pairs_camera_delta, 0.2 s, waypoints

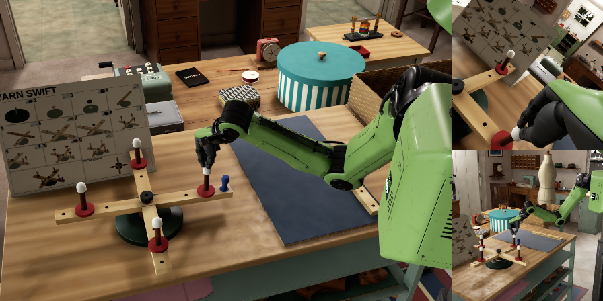R -49 33 1250, -2 79 61, -51 -53 67, 0, tips 15 41 124, 25 52 126, 6 46 123, -10 41 59. Base. Camera 947, 1 -80 -60

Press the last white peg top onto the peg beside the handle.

position x=+0 y=-2 z=+2 rotation rx=-0.4 ry=+1.2 rz=+0.1 thumb thumb_x=+1 thumb_y=+7 thumb_z=-2 index index_x=-2 index_y=-4 index_z=-2 middle middle_x=+0 middle_y=+0 middle_z=+1 ring ring_x=+0 ring_y=+0 ring_z=+0 | base forward=+0 left=+0 turn_left=+0.0
